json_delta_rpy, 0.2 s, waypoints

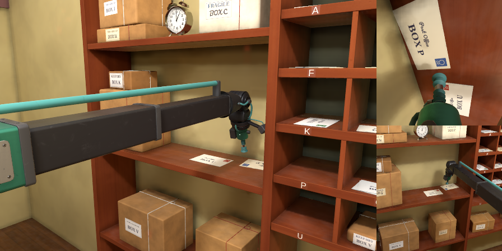R 814 781 1017, 19 20 -96, -59 -76 -28, 40. Camera 512 -252 1314, 9 98 -19, 100 -10 -1

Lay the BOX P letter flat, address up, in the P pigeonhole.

{"arm": {"position": {"x": 2.2, "y": 1.9, "z": -11.2}, "rotation": {"roll": -2.3, "pitch": 2.7, "yaw": -0.1}}}
